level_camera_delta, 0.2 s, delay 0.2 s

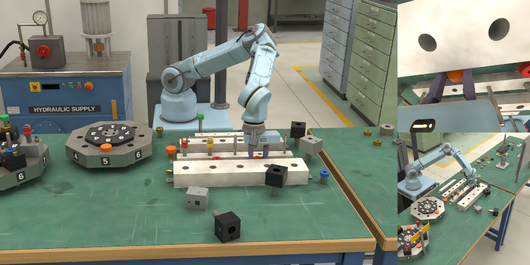R 164 616 1200, 1 99 -12, -100 -1 -10, 32. Base. Camera 655, 0 40 92, 100 0 0

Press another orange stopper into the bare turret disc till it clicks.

R471428510494497496489
